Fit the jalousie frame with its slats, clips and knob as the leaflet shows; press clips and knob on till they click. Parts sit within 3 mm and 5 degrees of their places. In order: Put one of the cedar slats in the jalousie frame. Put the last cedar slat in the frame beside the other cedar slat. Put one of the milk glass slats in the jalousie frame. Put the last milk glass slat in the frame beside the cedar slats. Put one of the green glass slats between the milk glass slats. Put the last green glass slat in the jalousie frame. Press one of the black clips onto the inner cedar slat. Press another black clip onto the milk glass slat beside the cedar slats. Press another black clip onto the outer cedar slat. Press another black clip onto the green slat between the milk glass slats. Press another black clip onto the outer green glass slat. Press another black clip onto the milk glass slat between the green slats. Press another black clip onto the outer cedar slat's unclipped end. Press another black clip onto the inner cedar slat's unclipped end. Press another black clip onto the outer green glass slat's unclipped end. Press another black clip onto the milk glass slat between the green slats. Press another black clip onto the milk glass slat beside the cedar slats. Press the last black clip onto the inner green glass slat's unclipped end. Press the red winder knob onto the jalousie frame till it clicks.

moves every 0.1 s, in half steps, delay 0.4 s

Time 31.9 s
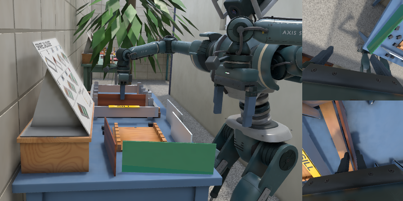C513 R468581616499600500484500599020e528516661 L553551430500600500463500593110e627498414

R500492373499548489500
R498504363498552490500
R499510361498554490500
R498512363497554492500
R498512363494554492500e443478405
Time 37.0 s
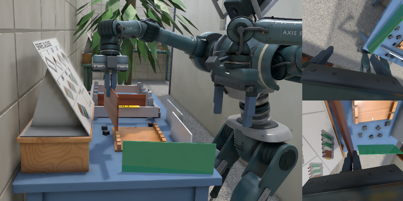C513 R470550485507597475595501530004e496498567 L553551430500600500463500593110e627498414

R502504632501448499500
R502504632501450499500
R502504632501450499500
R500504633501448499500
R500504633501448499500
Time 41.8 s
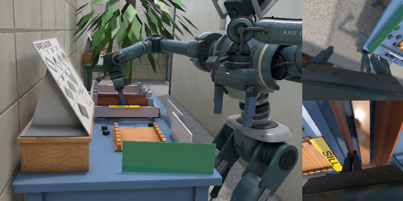C513 R472585593526597504483500599004e508515644 L553551430500600500463500593110e627498414

hold
R500498500
R500490500
R500478500
R503452497
R507426490500496500514
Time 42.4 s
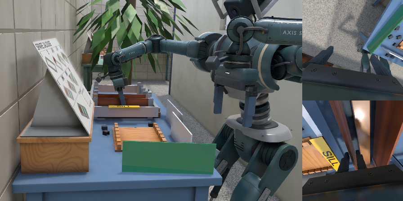C513 R472585593526597504483500599020e508515644 L553551430500600500463500593110e627498414

R520418469500486503500
R536426446499474504500
R552454420499462504500
R562484402497456506500
R569504392496452507500e460480440
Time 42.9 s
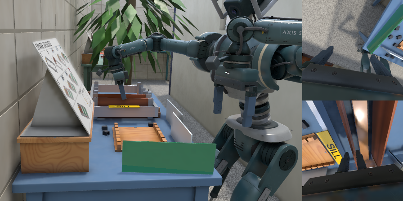C513 R473573592525597505481500598026e509511645 L553551430500600499463500593110e627498414

R570510391496450507500
R573510391495450506500
R571512389493450505500
R570512391493450505500
R570510388492450503500e469490385
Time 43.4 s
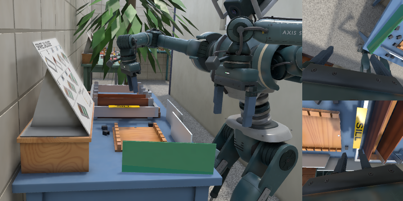C513 R488566568516598511446499584034e500506631 L553551430500600499463500593110e627498414

R570510388492452503500
R569510389492452503500
R570510388490450502500
R570510388490450502500
R569510389490452502500
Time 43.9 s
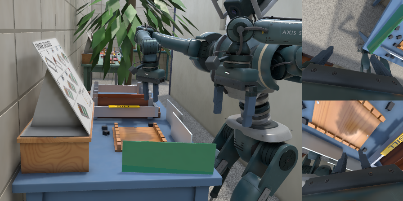C513 R507568538506599511414499551034e491504602 L553551430500600499463501593110e627498414

R567508394489454501500
R558508407490460499500e528504410
R548506424493468499500e528502428
R532504448496478499500e520506451
R518502468497486500500
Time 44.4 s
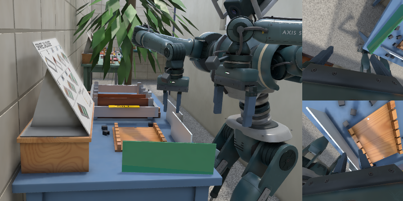C513 R526571509500600505400499508034e494506570 L553551430500600499463501593110e627498414

R506500484497494500500
hold
hold
hold
R498504511
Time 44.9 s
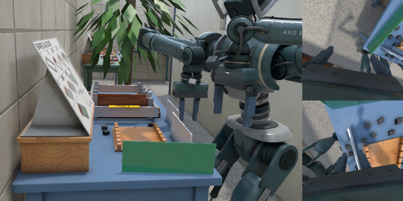C513 R536572494499600501401500485034e498507558 L553551430500600499463500593110e627498414

R494508524
R489516544
R486520563
R485526573500500500500
R485530570
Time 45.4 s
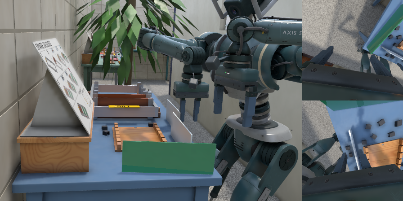C513 R535572495499600500401500485034e497507560 L553551430500600500463500593110e627498414

R489538547
R494544522
R500540506
R500528500500500500466
R500514500
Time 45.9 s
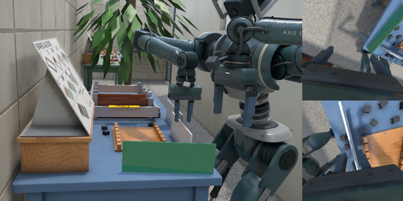C513 R532578510499600500401499485034e492509572 L553551430500600500463500593110e627498414

hold
R500500500
hold
hold
hold
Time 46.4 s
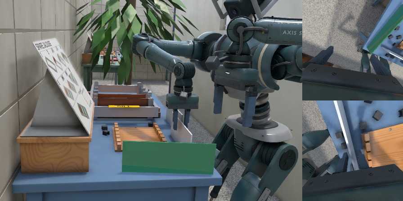C513 R531587513500600500401500485024e492514574 L553551430500600500463500593110e627498414

hold
R500486500
R500470500
R499442499
R500420500
R500408500
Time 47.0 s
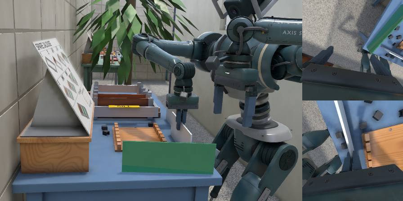C513 R531586513500600500401500485005e492513574 L553551430500600500463500593110e627498414

R499406499
R491404498
R480406501
R458418519499506501500
R435436544499514501500
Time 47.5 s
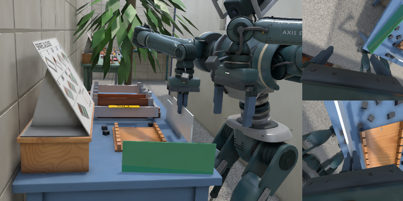C513 R531568513500600500401500485005e492505576 L553551430500600500463500593110e627498414

R417464573500522500500e496490602
R409486593500526500500e500504622
R407498602500530500500e507516626
R407500602501530501500e515522620
R405500601501530501500e523524608
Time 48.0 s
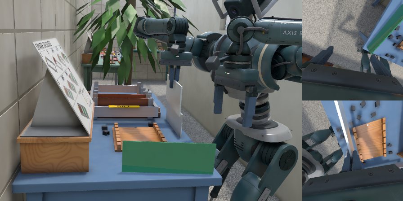C513 R518547521499600499400499494005e492495592 L553551430500600500463500593110e627498414

R405500601500530500500e530524601
R404500602500530500500e534524590
R404500602501528501500e535520575
R405498601501528501500e534518564
R406498603501530501500e532516554
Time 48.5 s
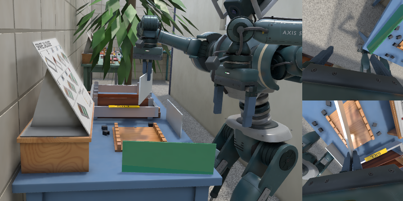C513 R496547546499600499402499519005e495500618 L553551430500600500463500593110e627498414

R414498609500532500500e532516548
R422498615500532500500e533516547
R432498622501534501500e533512541
R446498627501534501500
R461498632501534501500
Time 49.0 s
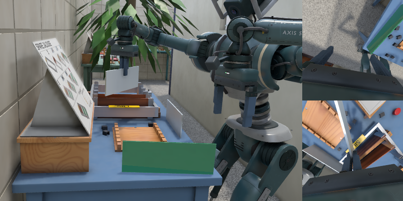C513 R469547577500600499412500547005e506506641 L553551430500600500463500593110e627498414

R474496636501534501500
R488498638500536500500
R496498637500536500500
R501498639501534501500
R501496639501534501500
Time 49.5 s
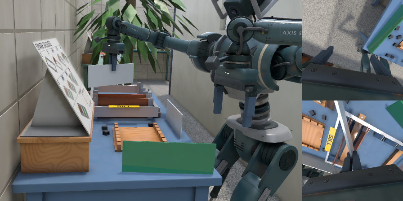C513 R456547611499600500431500572005e516511652 L553551430500600500463500593110e627498414

R501496639501534501500
R501496636501534501500
R502498637500534500500
R500502630500532500500
R499526605501526501500
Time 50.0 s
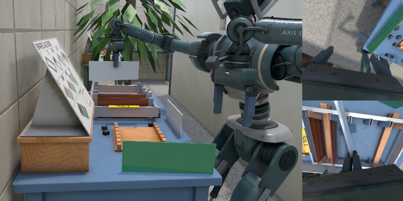C513 R456547645499600499455500589005e526514659 L553551430500600500463500593110e627498414

R498546571503518500500
R499546537503510500500
R498534511
R497516500
R499504499
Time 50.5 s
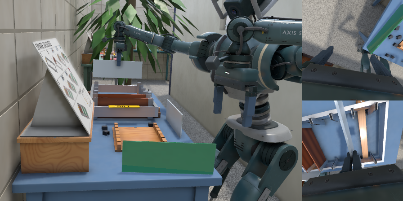C513 R456551678499600499481501598005e527515660 L553551430500600499463500593110e627498414

hold
hold
R506502500
R510508501501500499500
R509512502
R504512501
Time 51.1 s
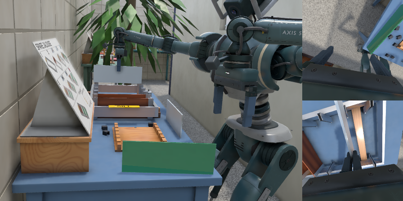C513 R456558681499600500483500599005e528516661 L553551430500600499463500593110e627498414

R503512500
R501510499
hold
R500500500
hold
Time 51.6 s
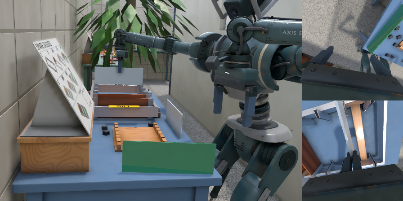C513 R458560681500600500483500599005e530517662 L553551430500600499463500593110e627498414

hold
R500510500
R500524500
R501544499
R501558499
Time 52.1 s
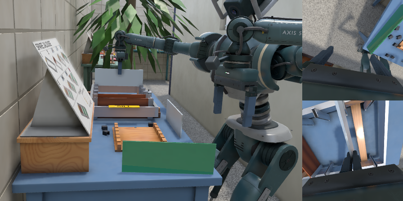C513 R458562681500600500483500599005e530517662 L553551430500600499463500593110e627498414

R500566500
R500564500
R501552499
R501538499
R500524500
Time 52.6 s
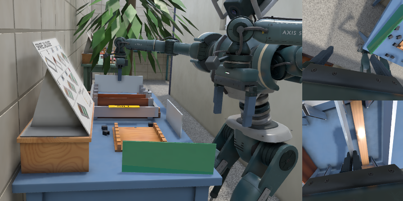C513 R458575681500600500483500599005e531519662 L553551430500600499463500593110e627498414

R500516500
hold
hold
R500504500
hold
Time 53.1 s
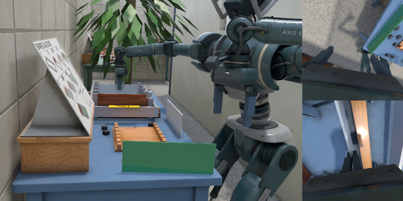C513 R458585681500600500483500599005e530520662 L553551430500600499463500593110e627498414

R500506500500500500510
R500502500500500500506
R500496500500500500510
hold
hold
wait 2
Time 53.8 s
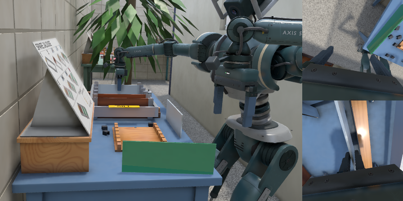C513 R458586681500600500483500599012e530520662 L553551430500600500463500593110e627498414

R500494500
R500486500
R500468500
R501452501
R501444501
R500444500
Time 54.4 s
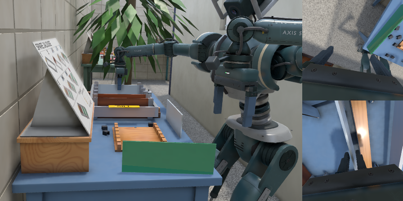C513 R458584681500600500483500599020e530520662 L553551430500600500463500593110e627498414

R499458499
R499474499
R500490500
hold
hold
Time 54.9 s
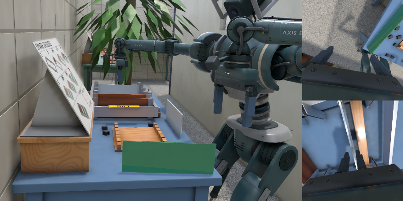C513 R458571681499600500484500599020e531519663 L553551430500600499463500593110e627498414

B499499500
B498497502
B497493505
B495489507
B494485509
R501500501 B492482511
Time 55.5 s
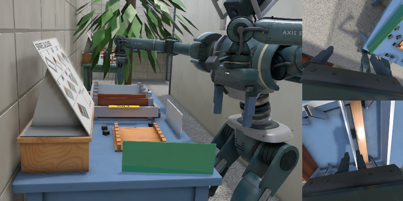C513 R458569682500600500483500599020e530518663 L554551430500600500463500593110e627498415

B491479514
B489476516
B488474518
B487471519
B486468521
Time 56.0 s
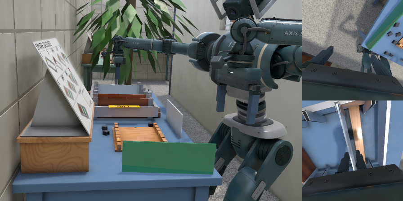C513 R453569685500600500480500598020e526518669 L558551438500600500459500591110e632498425

B486466522
B485464523
B484462524
B483461525
B483461525
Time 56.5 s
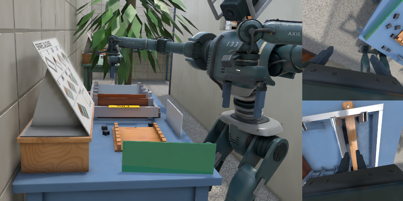C513 R443569692500600500473500596020e518518681 L566551453500600500453500588110e641498446

B483461526
B483460526
B484461526
B484461525
B484462524
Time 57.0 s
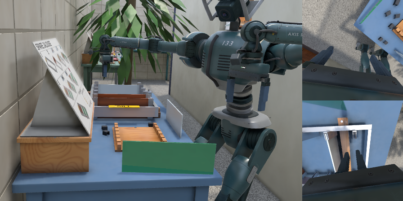C513 R430569699500600500464500593020e506518696 L575551473500600500445500583110e651498473

B484463523
R500500500 B485465523
B486468522
B487470520
B488472518
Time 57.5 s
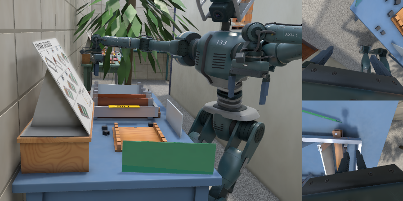C513 R417569705500600500455500589020e492518709 L582551493500600499437500578110e657498500

B489474516
B490477515
B491481513
B493485510
B495488508
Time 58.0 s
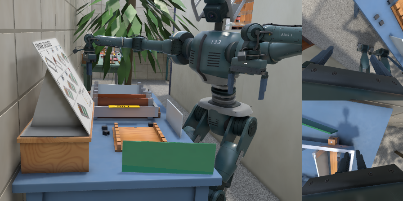C513 R406569709500600500449500586020e480518718 L586551509500600499432500573110e660498522

B496491506
B497495503
hold
hold
hold
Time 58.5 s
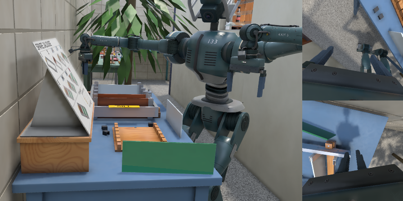C513 R400569710500600500446500584020e475518722 L588551518500600499429500570110e662498533

hold
hold
R509500490500498500514
R520500475500494500500
R539500454500490500500
R557502435500486500500
